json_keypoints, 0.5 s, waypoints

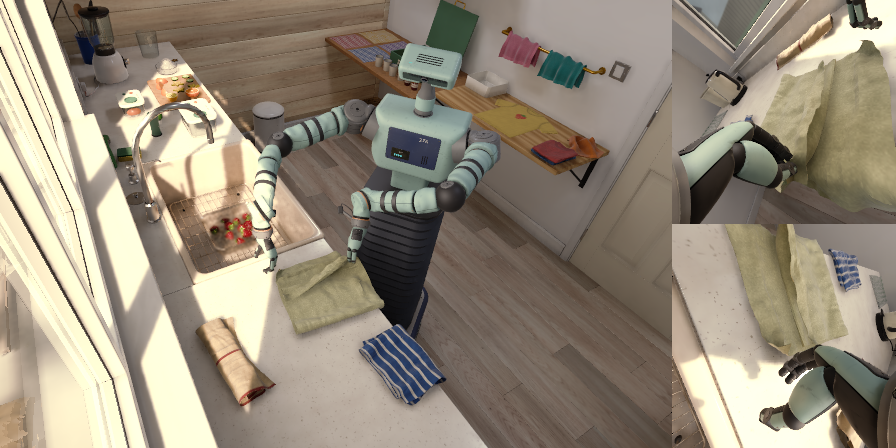R 584 -334 960, 9 -43 -90, 35 86 -37, 45, tips 12 11 104, 18 68 105, 3 68 105. L 440 -68 967, 1 1 -100, -97 -23 -1, 0, tips 14 -37 103, 17 -48 105, 4 -44 104. Base. Camera 1442 237 2063, -70 -26 -67, -39 92 6
{"right": {"points": [573.9, -282.6, 1067.6, 572.9, -361.7, 971.7, 595.4, -306.2, 947.5], "thumb": [12.3, 10.7, 104.3], "index": [17.9, 68.4, 105.1], "middle": [3.0, 67.5, 105.1]}, "left": {"points": [439.1, -69.1, 1086.8, 430.0, -70.7, 966.8, 449.5, -66.2, 966.9], "thumb": [14.0, -37.2, 102.8], "index": [17.3, -48.5, 105.5], "middle": [3.8, -44.3, 103.6]}, "base": [0.0, 0.0, 0.000]}

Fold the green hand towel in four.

{"right": {"points": [576.3, -280.4, 1076.4, 574.4, -357.8, 979.1, 597.9, -301.9, 955.9], "thumb": [12.4, 12.6, 104.3], "index": [17.9, 67.0, 105.1], "middle": [3.0, 67.1, 105.1]}, "left": {"points": [438.5, -69.1, 1086.7, 429.4, -70.7, 966.6, 448.9, -66.2, 966.8], "thumb": [15.2, -49.6, 96.3], "index": [16.7, -35.1, 99.7], "middle": [4.0, -40.5, 101.6]}, "base": [-0.1, -0.4, 0.001]}
